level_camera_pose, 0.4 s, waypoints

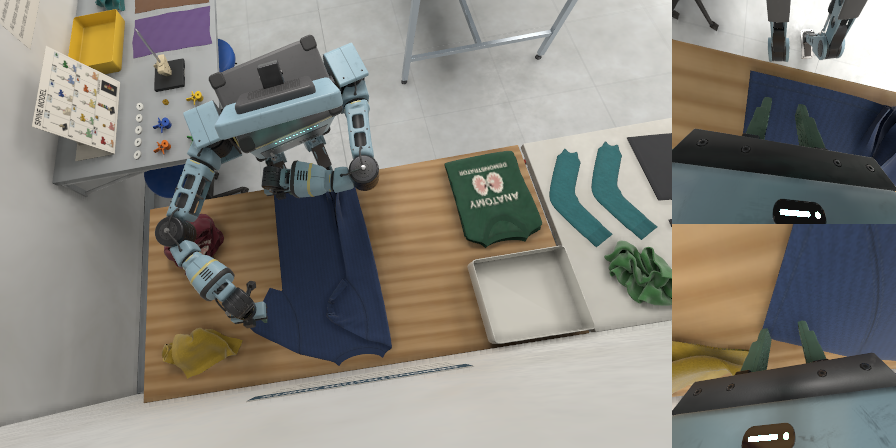R -385 1232 65, 2 98 -20, 99 2 16, 39. L -308 1222 555, -3 98 19, 99 0 14, 34. Base. Camera 1270, -8 94 32, 100 9 0
R404808266502598480599502516039 L423806389497598519599500514034 B500500500

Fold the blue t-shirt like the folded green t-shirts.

L416810389497598519599501514034
